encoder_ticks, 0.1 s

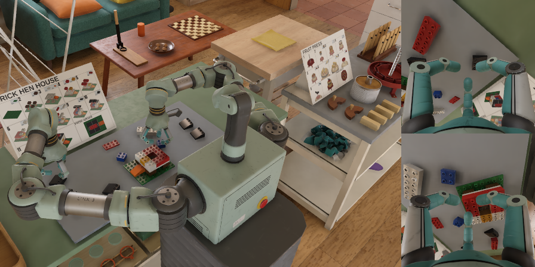R joints 95 25 -91 106 -121 109 93, 459 -71 929, 0 0 -100, -69 73 0, 34, tips 0 -25 132, 22 12 133, -22 13 133. L joints 90 49 -81 90 -133 123 63, 533 316 951, 0 0 -100, 43 90 0, 32, tips 0 24 132, 21 -12 132, -20 -12 132. Torso joints 313. Base. Camera -456 632 1965, 53 -54 -65, -68 -73 6
3130,2329,1011,3259,676,3288,3110,34,0,-25,132,22,12,133,-22,13,133,3075,2608,1131,3075,539,3452,2765,32,0,24,132,21,-12,132,-20,-12,132,313,0,0,2048

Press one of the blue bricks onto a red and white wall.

3112,2374,997,3215,662,3272,3104,33,0,-25,132,21,12,133,-22,13,133,3075,2608,1131,3075,539,3452,2764,32,0,24,132,20,-12,133,-20,-12,132,313,0,0,2048
